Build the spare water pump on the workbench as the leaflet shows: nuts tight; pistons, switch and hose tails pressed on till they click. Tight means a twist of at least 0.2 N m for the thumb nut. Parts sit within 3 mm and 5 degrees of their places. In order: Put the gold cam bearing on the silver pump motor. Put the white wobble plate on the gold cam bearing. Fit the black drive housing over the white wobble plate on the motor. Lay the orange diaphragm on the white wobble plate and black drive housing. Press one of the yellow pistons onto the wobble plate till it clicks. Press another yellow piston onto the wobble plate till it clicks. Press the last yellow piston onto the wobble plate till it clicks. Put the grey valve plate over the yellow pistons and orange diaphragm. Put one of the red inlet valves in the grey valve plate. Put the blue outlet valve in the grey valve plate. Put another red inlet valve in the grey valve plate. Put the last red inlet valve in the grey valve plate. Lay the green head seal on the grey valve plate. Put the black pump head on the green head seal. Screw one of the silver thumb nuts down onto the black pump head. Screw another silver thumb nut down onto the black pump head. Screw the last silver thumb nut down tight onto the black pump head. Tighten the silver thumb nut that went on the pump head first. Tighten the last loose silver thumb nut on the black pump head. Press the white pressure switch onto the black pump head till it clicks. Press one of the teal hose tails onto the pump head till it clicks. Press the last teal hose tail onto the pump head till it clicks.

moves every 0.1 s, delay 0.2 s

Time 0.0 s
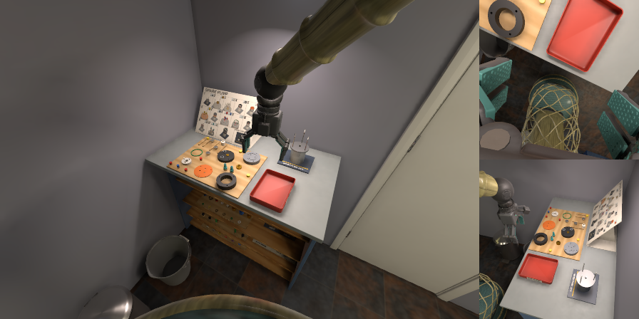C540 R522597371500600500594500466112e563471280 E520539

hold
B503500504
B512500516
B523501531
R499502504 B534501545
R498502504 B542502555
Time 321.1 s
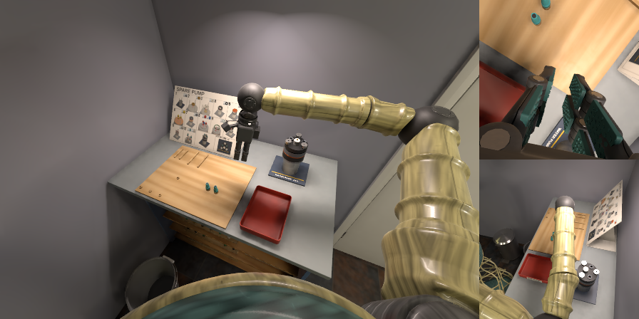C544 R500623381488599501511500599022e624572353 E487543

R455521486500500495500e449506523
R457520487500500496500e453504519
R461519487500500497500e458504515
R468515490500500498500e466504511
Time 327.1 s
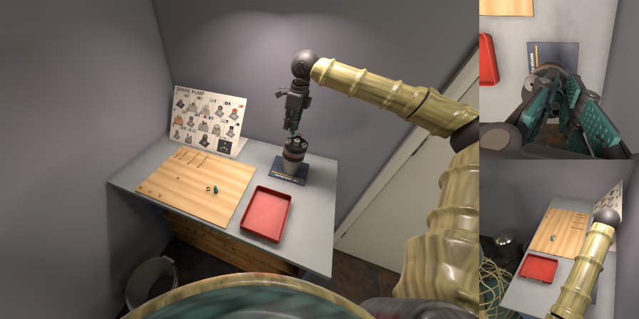C544 R554607408500600500563500578012e647567334 E487543

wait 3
R498499499
hold
R499500500
hold
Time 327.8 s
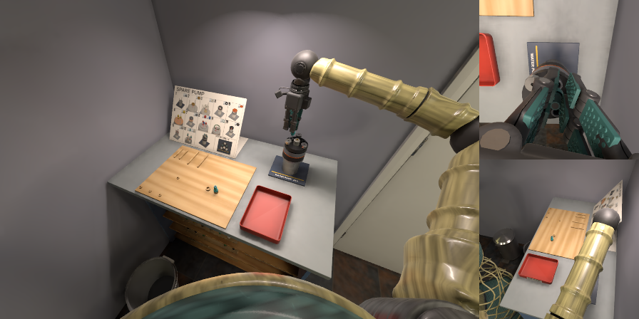C544 R553607408500600500563500578012e646567334 E487543

hold
R499504499
R499509500
R499512500
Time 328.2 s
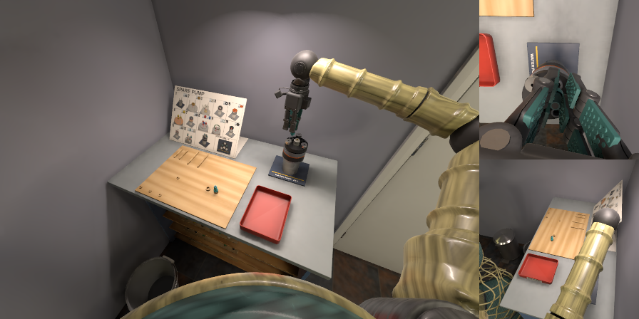C544 R553607408500600500563500578012e646567334 E487543

R500511500
R500510499
R500509500
R499509500500500499500
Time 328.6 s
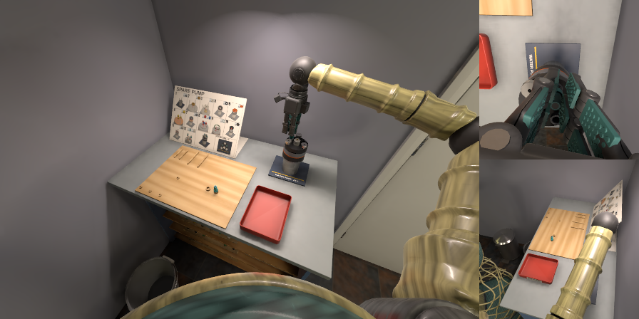C544 R553612408500600500563500578012e647568334 E487543

R499510500
R500511500
hold
hold
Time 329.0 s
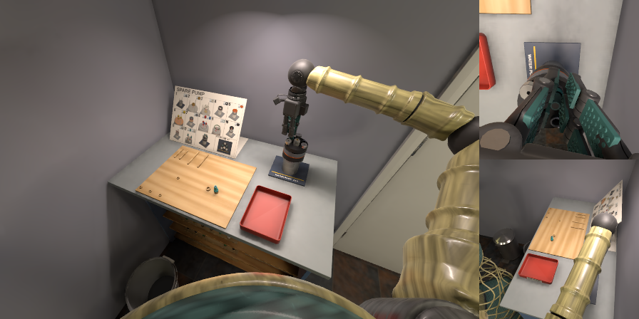C544 R553613409501600500563499578012e647568335 E487543

hold
R500506500
R500503500
R500500500e502505499
R500498500e500502500
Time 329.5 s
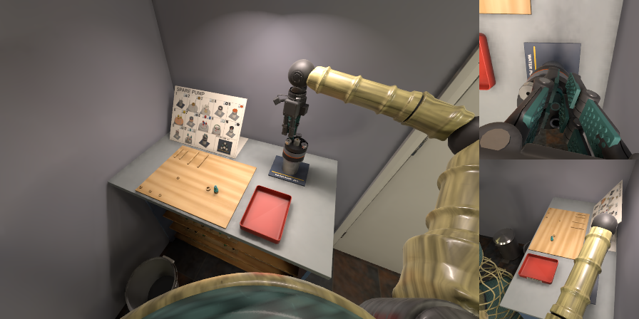C544 R553613409501600500563499578012e646568335 E487543

Re501500499
hold
hold
hold
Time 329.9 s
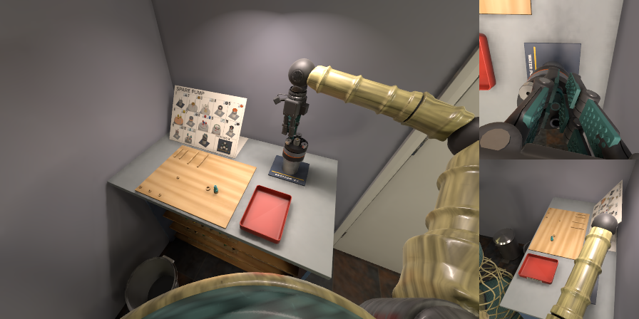C544 R553613408501600500563500578012e647569334 E487543

R499499499
hold
hold
hold
R500499500500500500510
R500499500500500500507
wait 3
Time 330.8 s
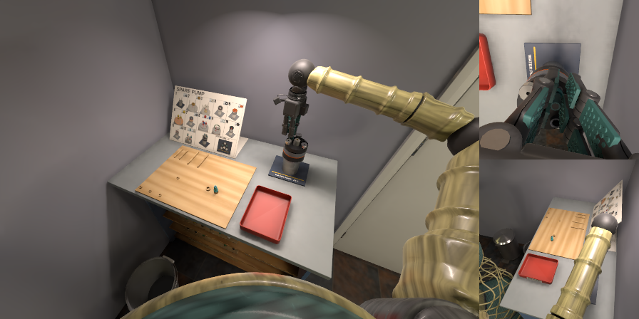C544 R553613409501600500563500578012e647569334 E487543

hold
R499500499
R499495499
R499487499
